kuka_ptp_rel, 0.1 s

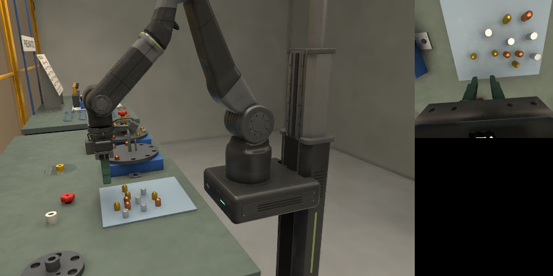R joints -4 35 100 0 45 4, 489 -38 69, 0 0 -100, 0 100 0, 26. Torso joints 480. Base. Camera 503 847 417, -33 -90 -27, -94 35 -2

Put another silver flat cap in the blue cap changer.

PTP_REL {A1 -2.43, A2 -1.25, A3 2.82, A4 0.00, A5 -1.56, A6 2.43}
